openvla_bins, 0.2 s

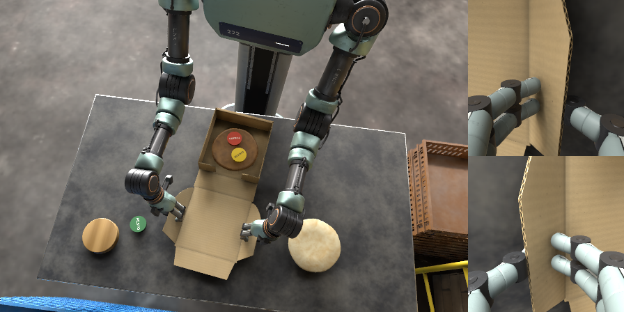R -195 193 1136, 23 52 82, 94 10 -33, 10, tips 0 -14 145, 12 13 148, -12 12 147. L 56 260 1118, -34 37 86, 90 38 20, 6, tips 0 10 144, 12 -13 147, -12 -13 147. Base. Camera 1172, 3 -38 -93

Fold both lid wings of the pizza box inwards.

127 128 128 128 128 128 0 128 127 128 128 128 128 128 128 128 128 128 128 128 128 128 0 128 129 128 128 128 128 128 128 128 128 128 128
